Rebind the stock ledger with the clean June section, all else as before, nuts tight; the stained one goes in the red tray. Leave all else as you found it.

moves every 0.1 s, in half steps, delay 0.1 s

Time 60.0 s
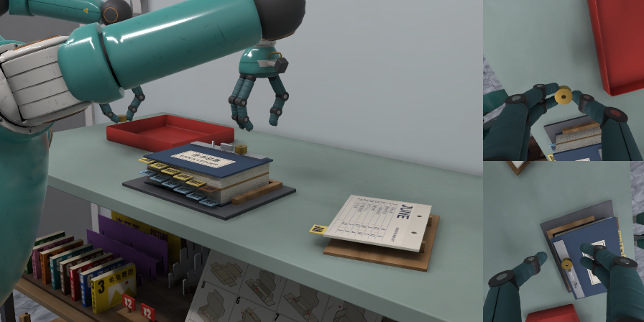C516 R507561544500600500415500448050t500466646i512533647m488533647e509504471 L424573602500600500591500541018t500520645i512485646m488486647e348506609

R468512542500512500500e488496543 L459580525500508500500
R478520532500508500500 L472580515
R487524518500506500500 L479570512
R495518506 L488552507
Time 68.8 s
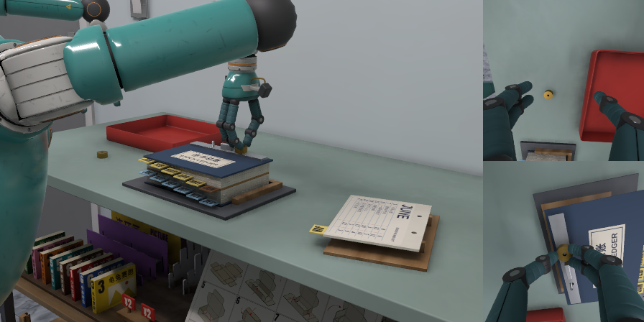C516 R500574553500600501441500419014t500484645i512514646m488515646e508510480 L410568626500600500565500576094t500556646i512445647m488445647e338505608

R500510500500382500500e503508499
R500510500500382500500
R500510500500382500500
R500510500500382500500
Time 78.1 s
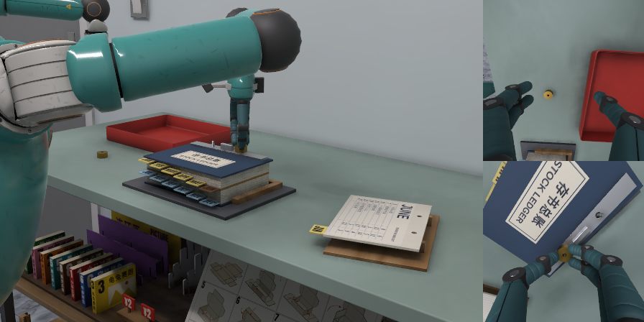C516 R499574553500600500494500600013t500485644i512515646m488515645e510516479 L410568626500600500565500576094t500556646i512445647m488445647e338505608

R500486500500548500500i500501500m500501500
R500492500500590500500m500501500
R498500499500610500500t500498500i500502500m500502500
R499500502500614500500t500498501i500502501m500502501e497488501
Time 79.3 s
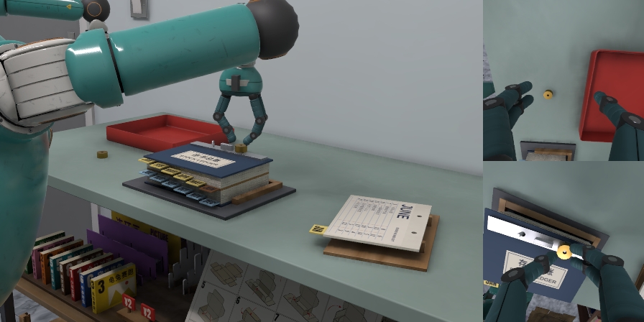C516 R499572553500600500588501452019t500482645i512517647m488518646e509511479 L410568626500600500565500576094t500556646i512445647m488445647e338505608

R501500503500616500500
R501500503500614500500
R503502499498616499500
R503500499498616499500e496484500
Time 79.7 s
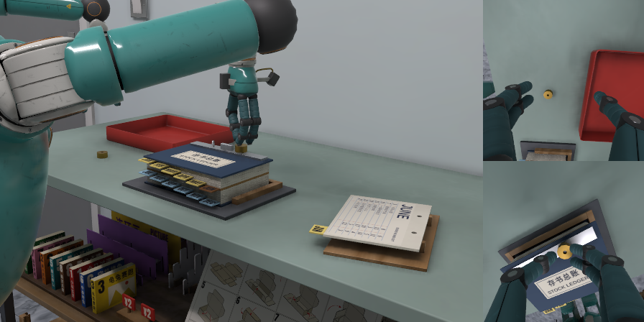C516 R499572554500600500522500402019t500481645i512517647m488518646e508509480 L410568626500600500565500576094t500556646i512445647m488445647e338505608

R502500501500616500500
R502500501501616498500
R501500498500616500500
R501500498500616500500
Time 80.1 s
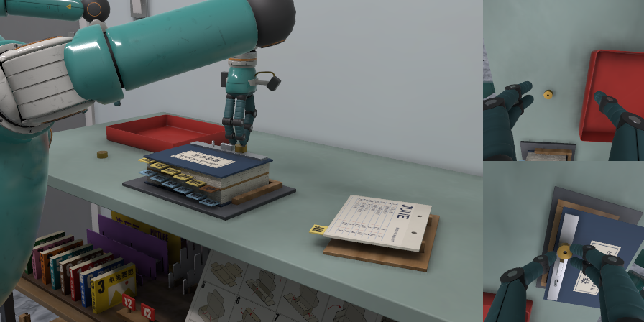C516 R500572554500600500441500419019t500481645i512517647m488518646e507507480 L410568626500600500565500576094t500556646i512445647m488445647e338505608

R501500498500616500500e496484498
R501500498500614500500
R501500498500614500500
R501498498500616500500
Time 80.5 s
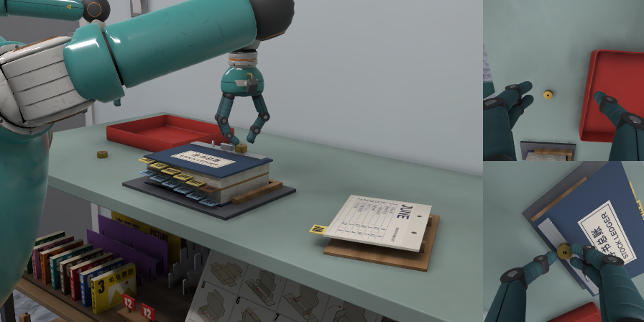C516 R500572553500600500400500491019t500481645i512517647m488518646e506504479 L410568626500600500565500576094t500556646i512445647m488445647e338505608

R499500497500616500500
R499502497500616500500e492480503
R498500499500616500500
R498498499500608500500
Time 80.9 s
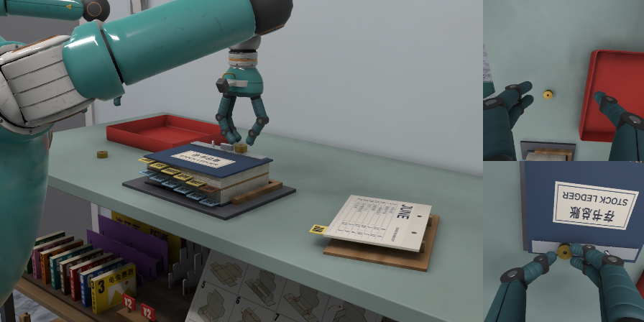C516 R500572553500600500428500569019t500481645i512517647m488518646e505500479 L410568626500600500565500576094t500556646i512445647m488445647e338504608

R498502499500568500500
R500500500500526500500
hold
hold
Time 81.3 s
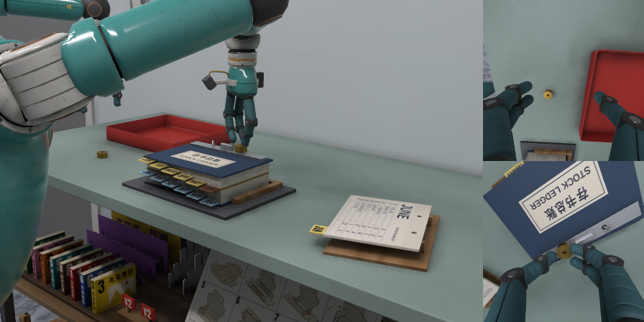C516 R500572553500600500462500592019t500481645i512517647m488518646e505499479 L410568626500600500565500576094t500556646i512445647m488445647e338505608

R500512500t500503500i500498500m500497500
R500524500500492500500t500503499i500497499m500498499
R500520500500452500500t500502500i500498500m500498500
R502508501500410500500t500503499i500497499m500498500
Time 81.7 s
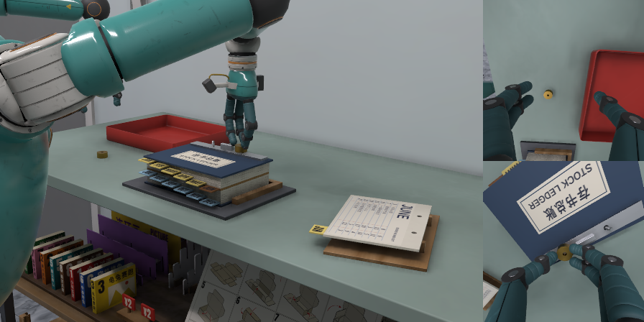C516 R500574553500600500456499590016t500482645i512516646m488516646e505501480 L410568626500600500565500576094t500556646i512445647m488445647e338505608

R502508501498388499500t500505498i500497499
R502508501498382499500
R502506501500382500500
R502506501499382502500e504512502
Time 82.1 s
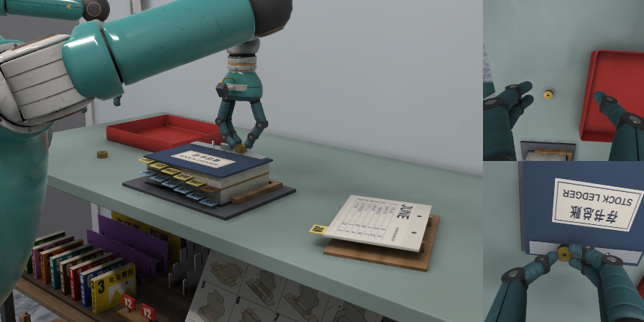C516 R500574553500600501405500531015t500483645i512516646m488515646e507505479 L410568626500600500565500576094t500556646i512445647m488445647e338505608

R502508501498382499500
R500508500498382499500
R500506500500384500500
R500506500500384500500
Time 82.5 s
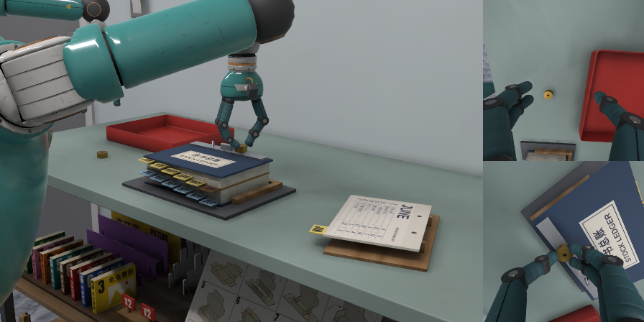C516 R500574553500600500414500449015t500483644i512516646m488515646e507507480 L410568626500600500565500576094t500556646i512445647m488445647e338505608

R500508500500382500500e502510505
R499508502498382499500
R500506500498382499500
R500508500500382500500
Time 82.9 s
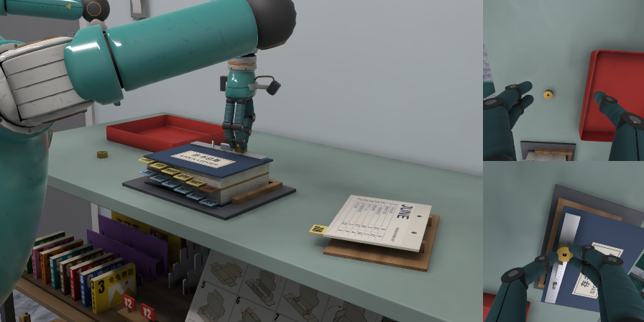C516 R499574554500600500481500402015t500483644i512516646m488516646e508509480 L410568626500600500565500576094t500556646i512445647m488445647e338505608

R500508500500382500500
R500506500500382500500t500504499i500496499m500497499e502508501
R500508500500382500500
R500508500500384500500
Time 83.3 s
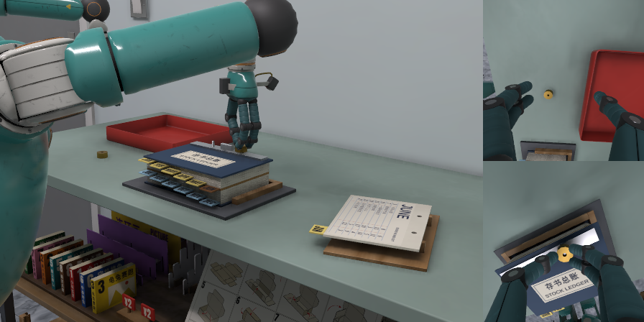C516 R499574553500600500562500422015t500483644i512516646m488516646e508511480 L410568626500600500565500576094t500556646i512445647m488445647e338505608

R501506498500384500500
R501508498500382500500
R501508498500382500500e503508499
R501506498500382500500e502506501
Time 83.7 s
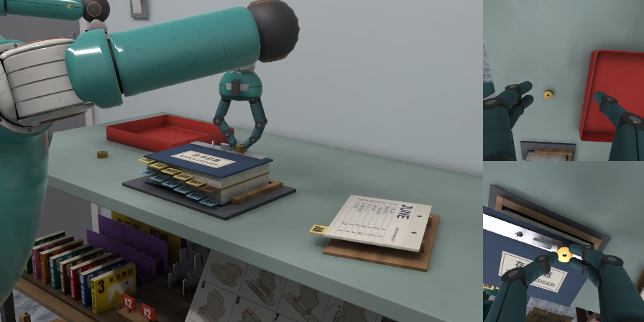C516 R499574553500600501600500495015t500483644i512516646m488515645e509513479 L410568626500600500565500576094t500556646i512445647m488445647e338505608

R501506498497382501500
R501508498497382501500
R501508498500382500500
R501508498500382500500e502504496
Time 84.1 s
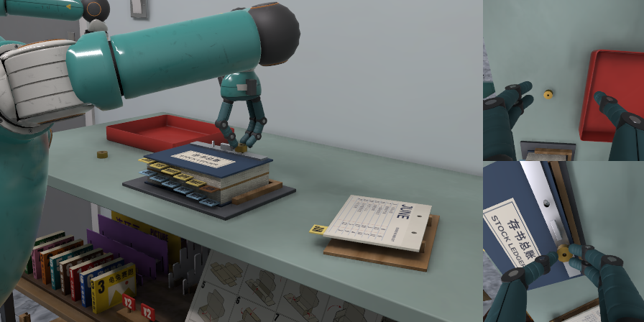C516 R499574553500600500570500572015t500483644i512516646m488515645e509515479 L410568626500600500565500576094t500556646i512445647m488445647e338505608

R501508498499382502500
R502506501499390502500
R500508500500430500500
R500508500498472499500
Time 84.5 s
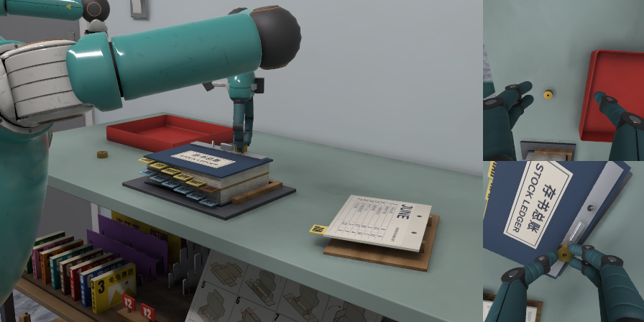C516 R500574553500600501498499600015t500483645i512516646m488515645e510516479 L410568626500600500565500576094t500556646i512445647m488445647e338505608

hold
hold
R501496498t500503500i500498500m500498500
R500484500499508502500t500501500i500499500m500499500
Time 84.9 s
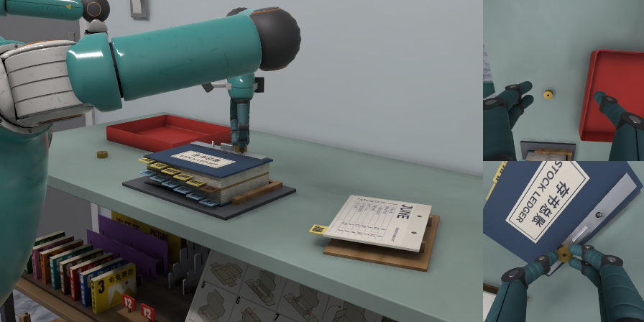C516 R500574553500600500493500600015t500483645i512516646m488515645e510516479 L410568626500600500565500576094t500556646i512445647m488445647e338505608

R498486499500550500500t500499500i500501500m500501500
R497492501501594498500
R497498501500616500500t500497500i500503500m500502500e497488501
R499500502500620500500t500498501m500502501
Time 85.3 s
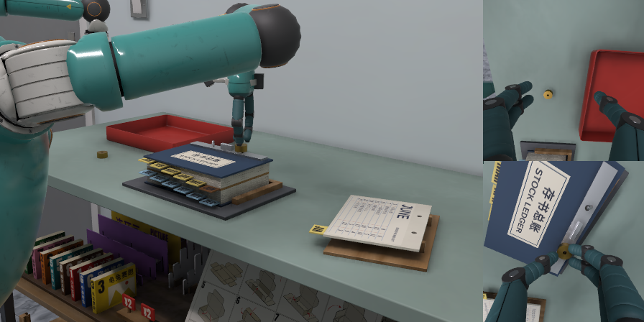C516 R499571553500600500538500593016t500483645i512516646m488516646e509514479 L410568626500600500565500576094t500556646i512445647m488445647e338505608

R499500502500620500500t500498501m500502501
R499502502500620500500i500501501
R499500502501620498500e497488501
R499500502501620498500m500501500
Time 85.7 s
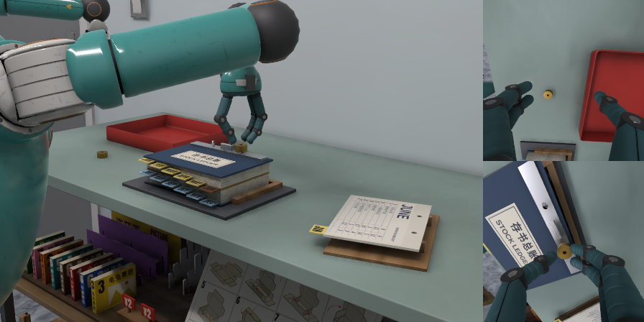C516 R499572553500600500595500530020t500481646i512518646m488518646e509512479 L410568626500600500565500576094t500556646i512445647m488445647e338505608

R499500502500622500500
R502500501500622500500
R502500501500620500500e496484498
R502500501500620500500
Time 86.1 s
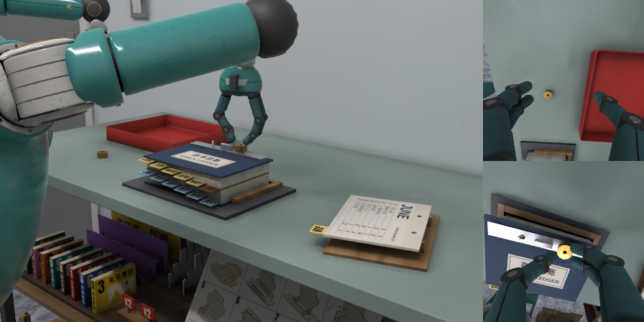C516 R499571553500600500583500445021t500481646i512518647m488518647e508510480 L410568626500600500565500576094t500556646i512445647m488445647e338505608

R502500501501620498500
R502500501501620498500
R502500501500622500500
R502500501500622500500e496486500
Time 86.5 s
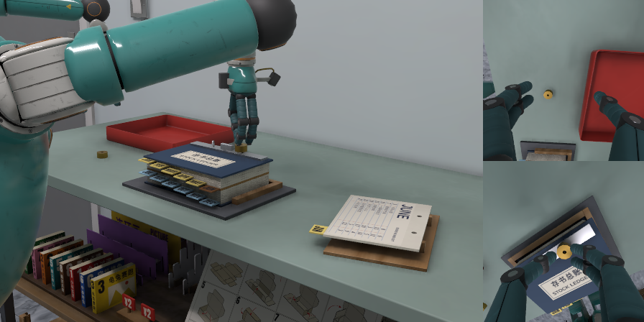C516 R499572553500600500510500401021t500481646i512518647m488518647e508508480 L410568626500600500565500576094t500556646i512445647m488445647e338505608

R502500501500620500500
R503500499500620500500
R502504496500620500500
R501500498501620498500e496484498
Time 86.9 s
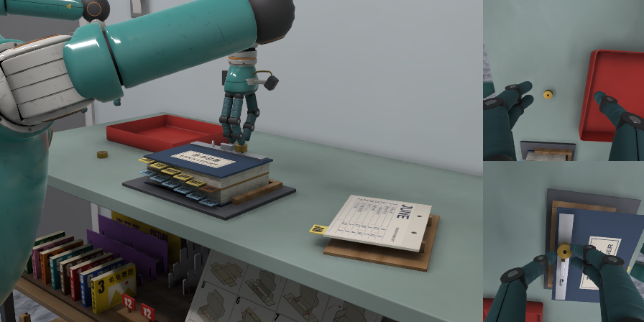C516 R500572553500600500429500429021t500481646i512518647m488518647e507506480 L410568626500600500565500576094t500556646i512445647m488445647e338505608

R501498498500622500500
R501498498500622500500
R501500498500620500500
R499502497500620500500e493482501
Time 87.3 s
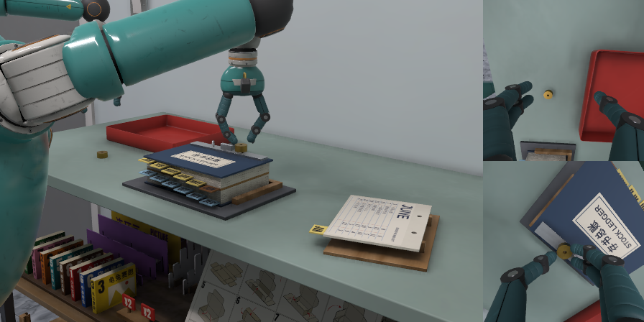C516 R500571553500600500401500510021t500481646i512518647m488518647e506503479 L410568626500600500565500576094t500556646i512445647m488445647e338505608

R498500499500620500500
R498498499500612500500
R499504497500572500500
R500500500500528500500
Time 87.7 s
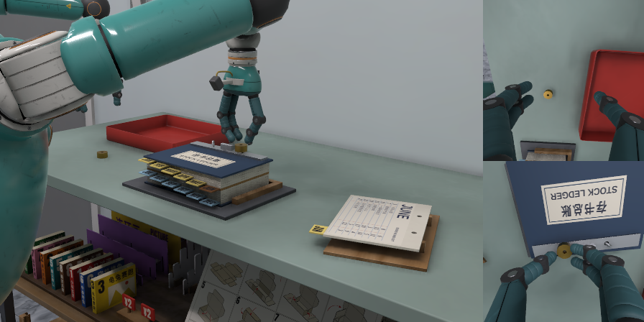C516 R500572553500600500440500580021t500481646i512518647m488519647e505500480 L410568626500600500565500576094t500556646i512445647m488445647e338504608

hold
R500500500
R500502500t500503500i500497500m500496500
R500510500t500503499i500497499m500498499
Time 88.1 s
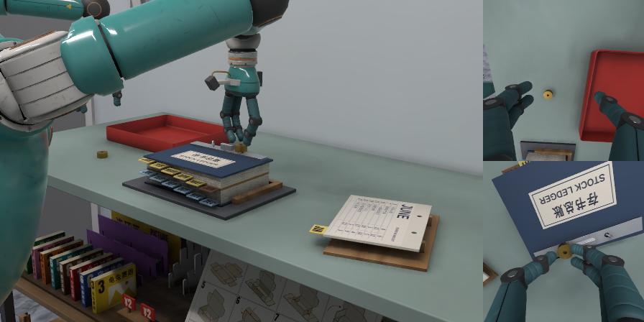C516 R500572553500600500444500583020t500481646i512518647m488518647e505500480 L410568626500600500565500576094t500556646i512445647m488445647e338504608

R500520500500492500500t500503500i500497500m500497500
R502516501500450500500t500504499i500497499m500498499
R502506501500406500500t500505498i500496498m500497499
R502506501500384500500
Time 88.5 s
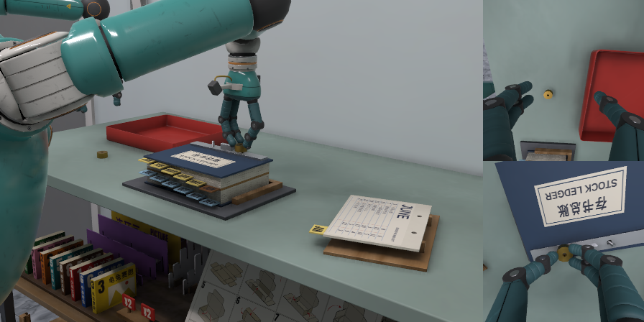C516 R500574553500600500419500559014t500484645i512515646m488515646e506502480 L410568626500600500565500576094t500556646i512445647m488445647e338504608

R502506501500378500500i500496499e506512501
R502504501500378500500t500504499
R499504502500378500500
R499504502500378500500
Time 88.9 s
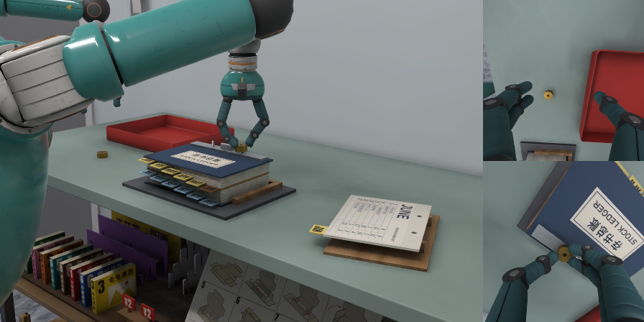C516 R500574553500600501403500475014t500484645i512515646m488515646e507505480 L410568626500600500565500576094t500556646i512445647m488445647e338505608

R499506502498378499500e502512505
R499506502498378499500
R499506502500378500500
R500506500499378502500
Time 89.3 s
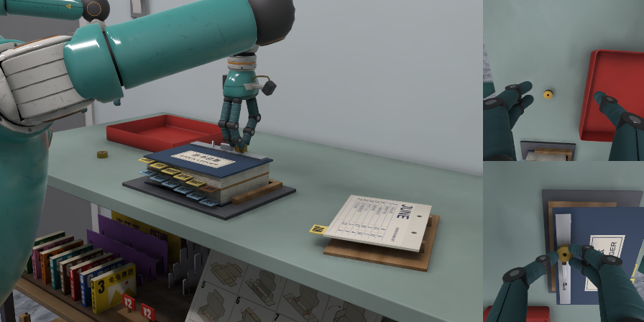C516 R500574554500600500458500409014t500484645i512515646m488515646e507507480 L410568626500600500565500576094t500556646i512445647m488445647e338505608

R498504499500378500500e504510497
R498506499500378500500
R498506499500378500500
R498506499500378500500
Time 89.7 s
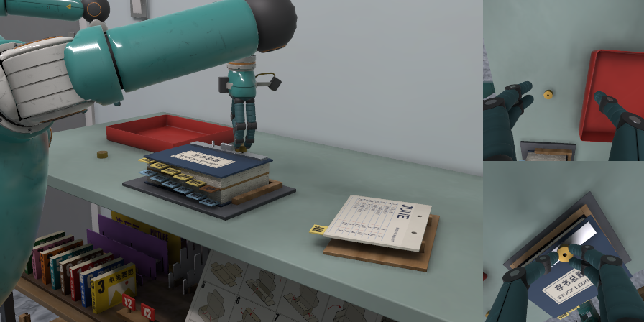C516 R499574554500600501543500410014t500484645i512515646m488515646e508510480 L410568626500600500565500576094t500556646i512445647m488445647e338505608

R498506499500376500500e502506501
R499506497498376499500
R499506497498378499500
R501506498499378502500
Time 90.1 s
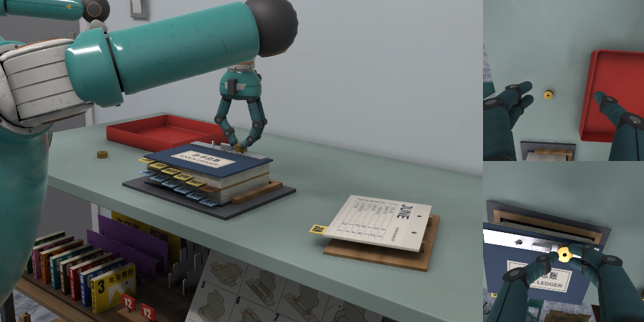C516 R499574553501600500597499477014t500484645i512515646m488515646e509511479 L410568626500600500565500576094t500556646i512445647m488445647e338505608

R501506498499378502500
R501506498500378500500
R501506498500378500500e502504496
R501506498499378502500
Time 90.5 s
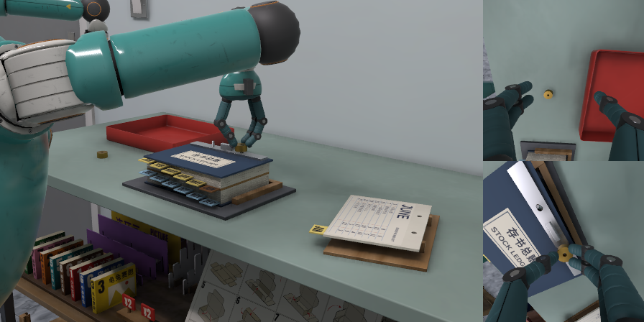C516 R499574553500600501580499560014t500484645i512515646m488515646e509513479 L410568626500600500565500576094t500556646i512445647m488445647e338505608

R503506499497378501500
R503506499498376499500
R503506499500384500500
R500506500500428500500
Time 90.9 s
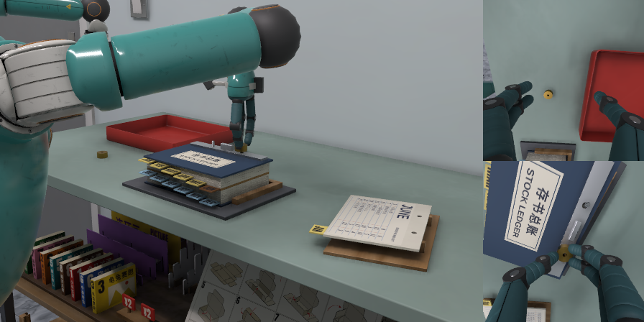C516 R499573553500600500505500600014t500484645i512515646m488515645e510515479 L410568626500600500565500576094t500556646i512445647m488445647e338505608

R500506500500472500500
hold
hold
R501494498t500503499i500497499m500499500
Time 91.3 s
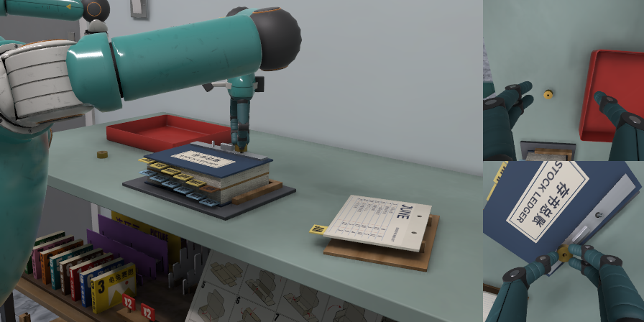C516 R500573553500600501493499600014t500484645i512515646m488515645e510516479 L410568626500600500565500576094t500556646i512445647m488445647e338505608

R501486498499508502500t500501500i500499500
R500486500500548500500t500499500i500501500m500501500e497486501
R500492500500592500500t500496501i500503500m500502500e497486501
R498498499500612500500t500488501i500511501m500511501e497486501
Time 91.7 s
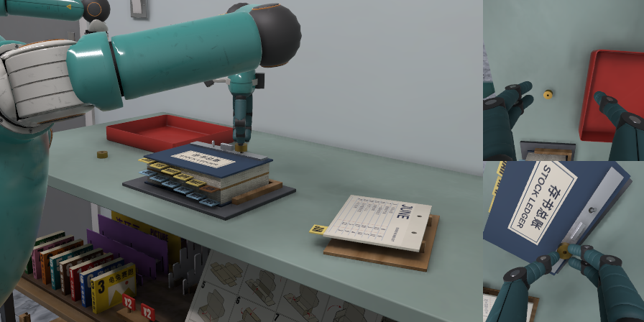C516 R500571553500600500527500596014t500484645i512515646m488516646e509514479 L410568626500600500565500576094t500556646i512445647m488445647e338505608

R497502501500616500500m500510501
R499500502500618500500i500508500
R499500502500618500500
R499500502500618500500
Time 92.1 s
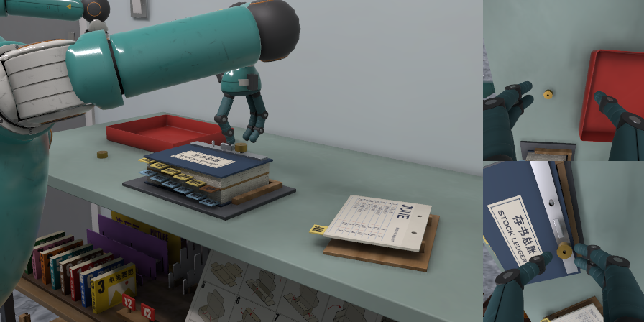C516 R499571553500600500590500543034t500474646i512525646m488525647e509512479 L410568626500600500565500576094t500556646i512445647m488445647e338505608

R499500502500610500500t500499500m500501500e496488503
R499500502500570500500
hold
R500502500
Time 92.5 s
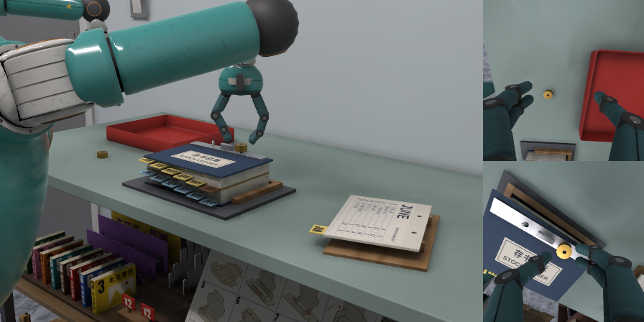C516 R499571553500600500600500491036t500473646i512526646m488526647e508510479 L410568626500600500565500576094t500556646i512445647m488445647e338505608

hold
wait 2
R500508500t500502500i500499500m500499500
R500516500t500506498i500496499m500495499
R500520500t500502500i500499500m500498500
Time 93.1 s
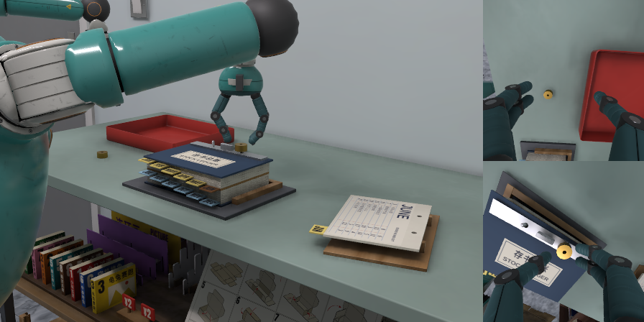C516 R499572553500600500600500492035t500474646i512526646m488525647e509511479 L410568626500600500565500576094t500556646i512445647m488445647e338505608

R501518503t500506498i500495499m500495499
Rt500501500i500500501m500499500
R500504500t500505499i500496499m500496499
Rt500497502i500501501m500501501
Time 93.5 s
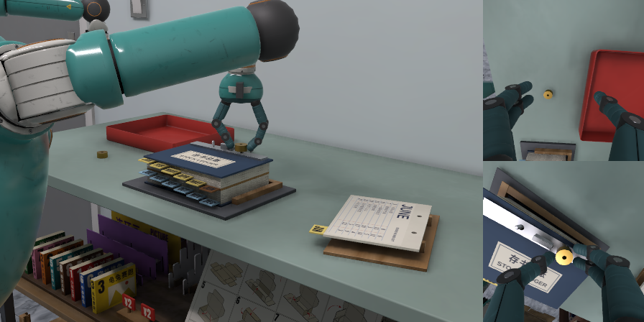C516 R499575553500600500600500492025t500480644i512522646m488521646e509512479 L410568626500600500565500576094t500556646i512445647m488445647e338505608

Rt500497501
Rt500502501i500498501m500498501
Rt500505500i500495500m500495500
Rm500494500
Rt500505500i500495500m500494500
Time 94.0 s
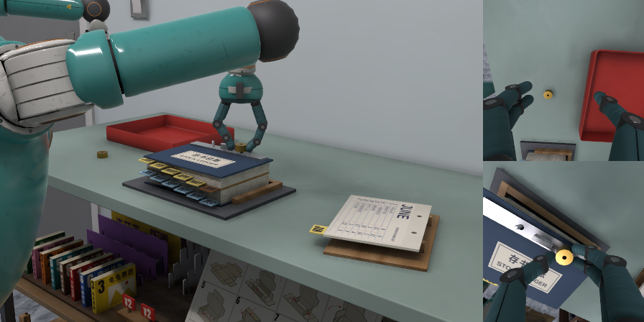C516 R499575553500600500600500492021t500481646i512519647m488518647e509513479 L410568626500600500565500576094t500556646i512445647m488445647e338505608

Rt500499500i500495500m500498500
Rt500499500i500495500m500500499
Rt500504498i500498499m500496498
Rt500510497i500497498m500493498
R500500500500492500500t500511497i500496498m500493498
R500500500500452500500t500509497
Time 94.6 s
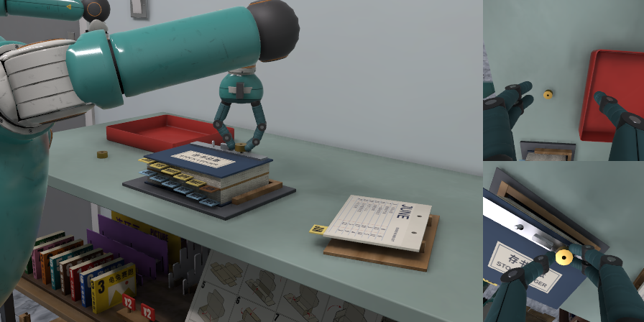C516 R499575553500600500600500492018t500482645i512517647m488516647e509513479 L410568626500600500565500576094t500556646i512445647m488445647e338505608

R501500498500408500500i500495498m500493498
R501500498500384500500e501502498
R501500498500380500500
R503500499500380500500t500509497
